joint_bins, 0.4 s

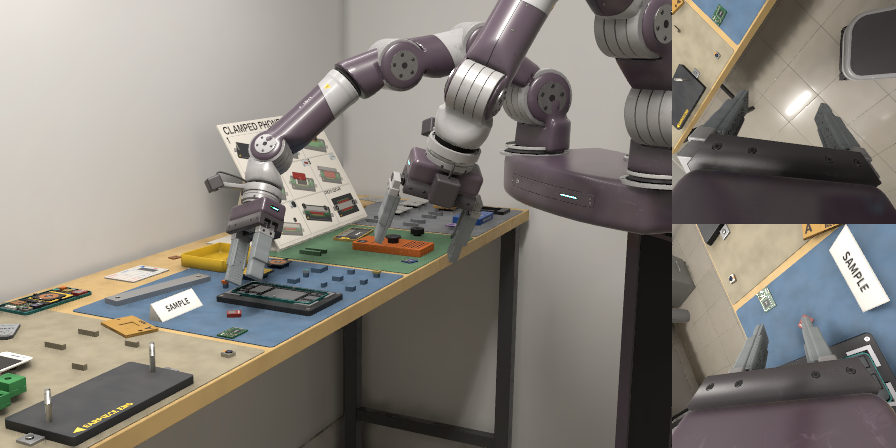R joints 0 55 32 43 -131 -38 -55, 659 -83 72, 34 46 -82, 39 -86 -32, 48. L joints 17 36 0 105 37 40 27, 494 233 181, 18 -35 -92, -93 24 -28, 94. Torso joints 719. Base. Camera 1009 1365 455, -32 -92 -20, -94 33 0

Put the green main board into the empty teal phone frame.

101 179 102 87 108 151 104 131 128 128 128 128 128 128 128 255 128 128 128 128
